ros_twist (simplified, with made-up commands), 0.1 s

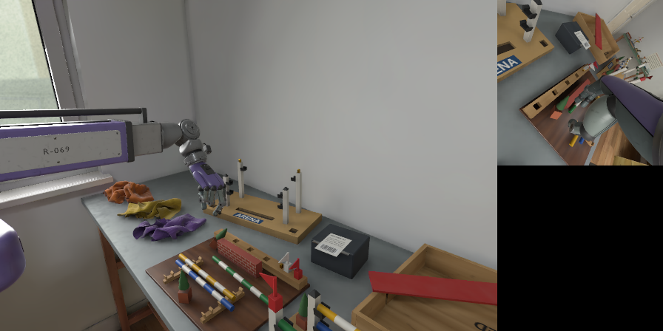R 578 -133 141, -14 11 -98, 2 -99 -11, 34, tips 15 23 122, 24 72 123, 6 72 123, -9 31 78, -19 32 71. Base. Camera 26 -688 512, 76 57 -30, 59 -81 -4

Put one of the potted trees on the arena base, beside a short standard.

twist: {linear: {x: 0.070, y: -0.061, z: 0.004}, angular: {x: 0.18, y: -0.16, z: 0.67}}
gripper: {position: 0.035}
thumb: {thumb_x: 0.000, thumb_y: 0.000, thumb_z: 0.000}
index: {index_x: 0.000, index_y: 0.000, index_z: 0.000}
middle: {middle_x: 0.000, middle_y: 0.000, middle_z: 0.000}
ring: {ring_x: 0.000, ring_y: 0.000, ring_z: 0.000}
little: {little_x: 0.000, little_y: 0.000, little_z: 0.000}
cmd_vel: {linear: {x: 0.000, y: 0.000}, angular: {z: 0.00}}
